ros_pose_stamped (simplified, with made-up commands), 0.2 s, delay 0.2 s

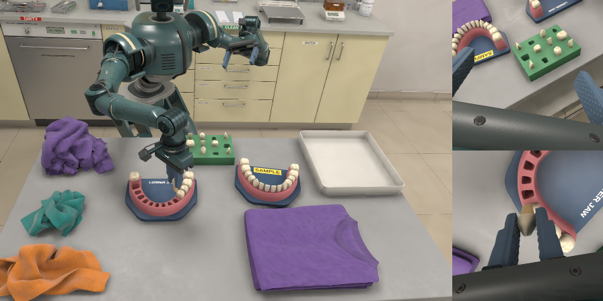R 557 -450 135, 2 1 -100, -100 6 -2, 19. L 372 73 275, 36 -82 -44, -90 -18 -39, 110. Base. Camera 1112 -986 870, -45 64 -62, 77 63 8
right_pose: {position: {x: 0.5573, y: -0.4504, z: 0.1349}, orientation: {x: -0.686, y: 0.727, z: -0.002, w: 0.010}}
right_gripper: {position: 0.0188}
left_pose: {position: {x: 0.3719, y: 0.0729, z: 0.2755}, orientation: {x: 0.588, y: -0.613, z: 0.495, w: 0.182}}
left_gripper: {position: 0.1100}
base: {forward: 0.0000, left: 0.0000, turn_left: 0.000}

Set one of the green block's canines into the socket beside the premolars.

right_pose: {position: {x: 0.5573, y: -0.4506, z: 0.1222}, orientation: {x: -0.683, y: 0.730, z: -0.005, w: -0.003}}
right_gripper: {position: 0.0000}
left_pose: {position: {x: 0.3719, y: 0.0729, z: 0.2754}, orientation: {x: 0.588, y: -0.613, z: 0.495, w: 0.182}}
base: {forward: 0.0002, left: -0.0001, turn_left: 0.000}
